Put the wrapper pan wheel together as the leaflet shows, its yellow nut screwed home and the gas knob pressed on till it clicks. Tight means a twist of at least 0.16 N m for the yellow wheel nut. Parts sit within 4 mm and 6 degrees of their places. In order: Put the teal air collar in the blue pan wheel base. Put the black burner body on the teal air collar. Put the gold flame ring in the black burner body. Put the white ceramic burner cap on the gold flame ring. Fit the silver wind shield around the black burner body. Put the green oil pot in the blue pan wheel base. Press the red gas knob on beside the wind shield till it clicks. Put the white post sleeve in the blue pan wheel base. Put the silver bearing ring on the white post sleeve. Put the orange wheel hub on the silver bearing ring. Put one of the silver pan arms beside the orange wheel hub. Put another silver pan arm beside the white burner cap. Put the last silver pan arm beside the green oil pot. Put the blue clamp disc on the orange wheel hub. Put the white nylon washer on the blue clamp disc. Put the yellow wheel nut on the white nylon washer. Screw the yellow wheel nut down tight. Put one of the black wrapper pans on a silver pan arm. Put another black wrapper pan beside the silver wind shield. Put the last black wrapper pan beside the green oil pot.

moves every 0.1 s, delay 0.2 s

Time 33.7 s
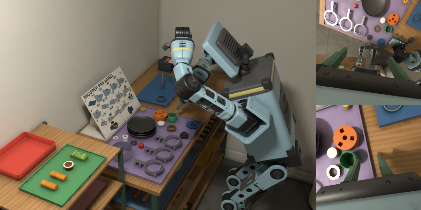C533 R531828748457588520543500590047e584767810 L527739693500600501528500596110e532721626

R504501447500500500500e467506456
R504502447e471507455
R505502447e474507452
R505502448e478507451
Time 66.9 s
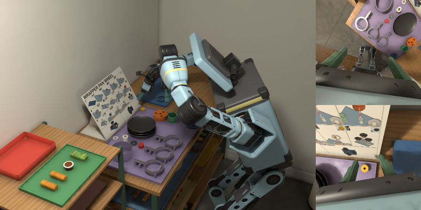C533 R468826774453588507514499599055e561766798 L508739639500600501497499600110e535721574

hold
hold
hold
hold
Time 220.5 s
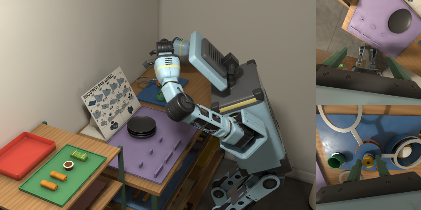C533 R506816835500600500509500600038e575759799 L504739648499600501509500600110e522721582

R500500500500448500500
R500500500501448500500
R500500500501448501500e502498501
R500500500500448501500
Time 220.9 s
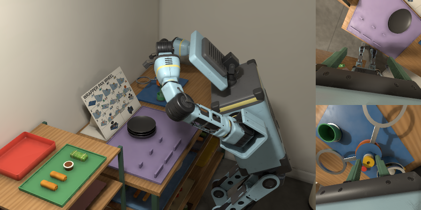C533 R506816835500600500436501577038e574760799 L504739648500600501509500600110e522720582

R500500500500448500500
R500501500500448500500
R499500500500448500500
R500500500500450500500e499499500
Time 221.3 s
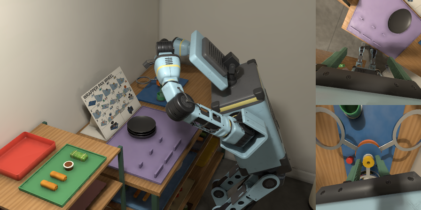C533 R506816835500600500400500509038e574760799 L504739648499600501509500600110e522720582

R500499500500465501500
R500499500500486501500
hold
hold
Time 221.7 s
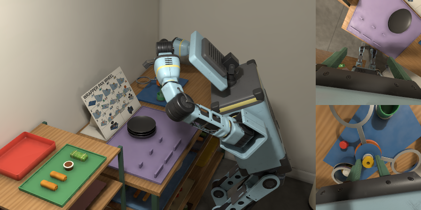C533 R506816835500600500417500444038e574760799 L504740648500600500509500600110e522721582

R500501500500500500462
hold
hold
hold
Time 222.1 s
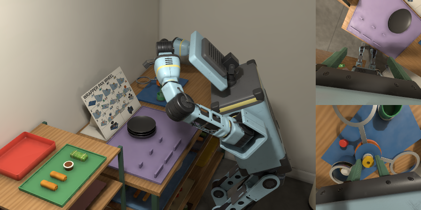C533 R506816835500600500419500442030e575760799 L504739648499600501509500600110e522721582

R500500500500508500500
R500500500500528499500
R500500500500545499500
R500500500500551500500e501496500
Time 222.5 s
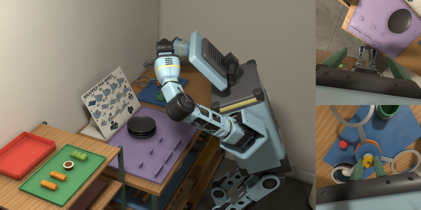C533 R506816835500600500416500446028e575760799 L504739648499600501509500600110e522721582

R500500500500552499500
R500500500500552499500
R500500500500552500500
R500500500499552499500
